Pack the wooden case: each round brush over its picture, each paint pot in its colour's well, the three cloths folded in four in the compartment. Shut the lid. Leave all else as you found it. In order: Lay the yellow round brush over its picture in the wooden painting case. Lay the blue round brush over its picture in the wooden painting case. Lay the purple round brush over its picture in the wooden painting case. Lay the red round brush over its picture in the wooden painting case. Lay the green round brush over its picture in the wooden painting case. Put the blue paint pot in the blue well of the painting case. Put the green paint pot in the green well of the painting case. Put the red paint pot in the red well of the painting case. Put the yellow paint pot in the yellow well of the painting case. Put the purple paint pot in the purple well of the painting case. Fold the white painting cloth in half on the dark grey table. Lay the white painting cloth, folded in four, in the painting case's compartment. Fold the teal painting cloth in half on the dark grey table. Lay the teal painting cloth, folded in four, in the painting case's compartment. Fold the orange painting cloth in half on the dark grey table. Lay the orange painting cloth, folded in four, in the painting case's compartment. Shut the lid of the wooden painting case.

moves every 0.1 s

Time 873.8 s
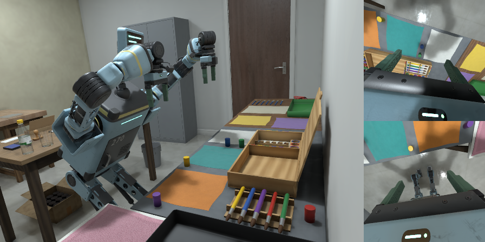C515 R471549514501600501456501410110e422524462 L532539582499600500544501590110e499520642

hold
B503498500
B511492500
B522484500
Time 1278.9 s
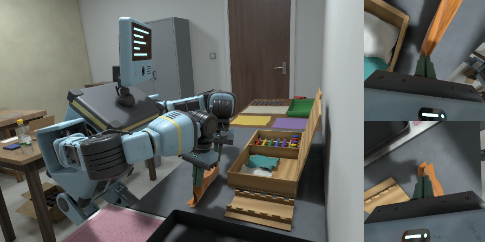C515 R502607440487599506426486565003e447556391 L524607487487599507404486522002e534559560

R488482505498500496500 L488482505498500496500
R486484507498500496500 L486484506498500496500
R484487507499500496500 L484486507499500496500
R482491508499500497500 L482491508499500497500e498489509
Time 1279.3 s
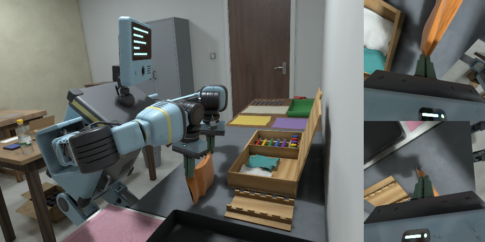C515 R496600443493600503425493566003e443550389 L518600490493600504403493523002e533555564

R480495509499500498500 L481495509499500498500
R480498509499500498500 L480498509499500498500
R480499509499500498500 L479499509499500498500
R479499509499500498500 L479500509499500498500
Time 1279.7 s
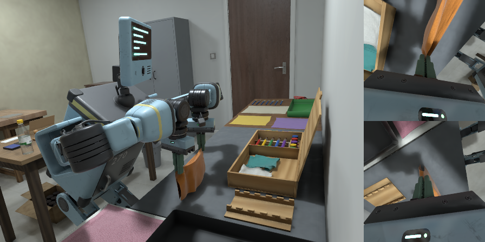C515 R487598448497600501425497566003e440549388 L509598494497600502403497523002e533552567

R479499509499500498500 L479499509499500498500
R479500509 L479499509
R479499509499500499500 L479499509499500499500
R479499509499500498500e495491500 L479499509499500498500
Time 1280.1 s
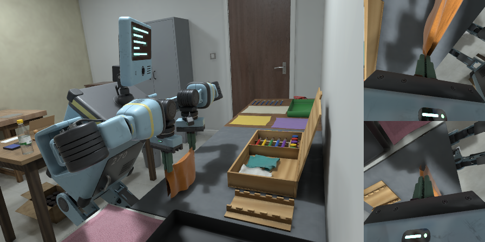C515 R478598452499600500425500566003e438547387 L500598499500600500403500523002e532550568

R479499509499500498500 L479499509499500498500
R479499509499500498500 L479499509499500498500
R480499509 L480500509500500498500e498491499
R483500507500500499500 L483500508500500499500e497490498
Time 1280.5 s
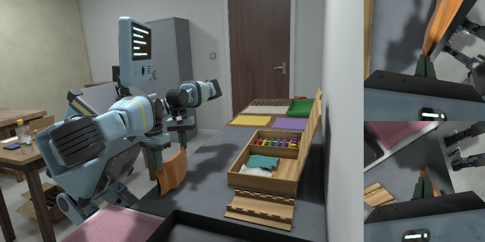C515 R470597456503600498425503566003e436544387 L492598502503600499403503522002e532547568

R487500505500500499500 L486499506500500499500e498493497
R491499504500500499500 L491499504
R495500503 L495500502
R498500502 L498500501
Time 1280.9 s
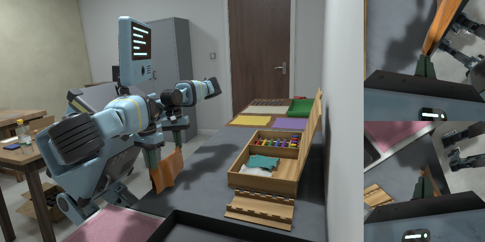C515 R465597458504600498425504566003e436543387 L487598505504600499403505522002e531545568

hold
hold
hold
hold
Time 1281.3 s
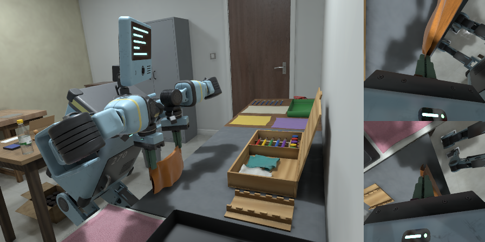C515 R465597459504600498425504566003e436543387 L487598505504600499403504522002e531545568

hold
hold
hold
L500500500499500499500
